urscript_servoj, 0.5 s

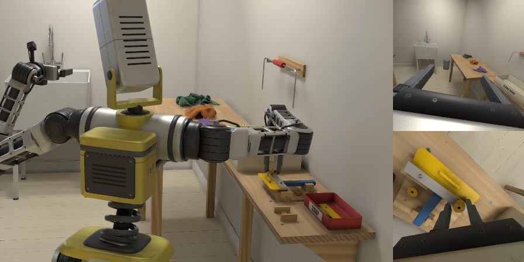R joints 82 45 -79 68 -97 92 -146, 547 -326 886, 0 0 -100, 20 98 0, 35. L joints 0 58 61 136 -116 75 15, 372 442 1212, 99 10 -7, 10 -99 -6, 110. Torso joints 357. Base. Camera -1228 -519 1495, 93 25 -26, 27 -96 4
servoj([1.4335, 0.7847, -1.3839, 1.1928, -1.6947, 1.6139, -2.5455]) # right
rq_move(174) # right
servoj([-0.0049, 1.0051, 1.0609, 2.3696, -2.0318, 1.3162, 0.2685]) # left
rq_move(0) # left
set_torso([0.357])
set_base([0.000, 0.000, 0.0000])

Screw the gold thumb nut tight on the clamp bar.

servoj([1.4374, 0.7857, -1.3918, 1.1958, -1.6923, 1.6099, -2.8679]) # right
rq_move(255) # right
